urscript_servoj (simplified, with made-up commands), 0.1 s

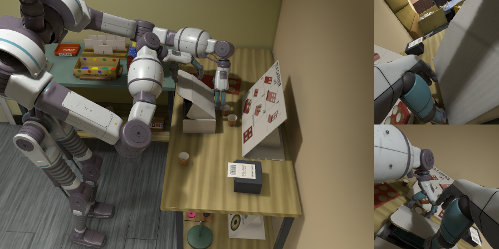R joints 69 7 -76 113 8 -102 74, 574 229 257, 26 3 -97, 96 11 26, 90, tips 21 0 152, 29 111 155, 6 110 155. L joints 56 41 -42 75 89 -79 -61, 716 272 94, -8 -1 -100, -20 98 1, 78, tips 20 -9 153, 29 -107 155, 6 -107 154. Torso joints 547. Base. Camera 737 -1114 1279, -9 71 -70, 99 12 0
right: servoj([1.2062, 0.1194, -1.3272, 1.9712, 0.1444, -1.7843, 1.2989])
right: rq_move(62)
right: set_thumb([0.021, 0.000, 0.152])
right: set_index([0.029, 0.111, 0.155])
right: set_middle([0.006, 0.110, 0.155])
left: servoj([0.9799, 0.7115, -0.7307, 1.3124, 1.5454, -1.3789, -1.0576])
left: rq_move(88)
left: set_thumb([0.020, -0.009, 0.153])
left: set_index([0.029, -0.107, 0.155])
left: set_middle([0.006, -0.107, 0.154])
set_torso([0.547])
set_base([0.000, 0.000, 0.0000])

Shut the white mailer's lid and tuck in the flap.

right: servoj([1.1953, 0.1265, -1.3477, 1.9615, 0.1012, -1.7613, 1.3151])
right: rq_move(95)
right: set_thumb([0.022, 0.013, 0.153])
right: set_index([0.030, 0.111, 0.155])
left: servoj([0.9810, 0.7113, -0.7305, 1.3115, 1.5462, -1.3803, -1.0575])
left: set_thumb([0.023, -0.009, 0.154])
left: set_index([0.031, -0.108, 0.154])
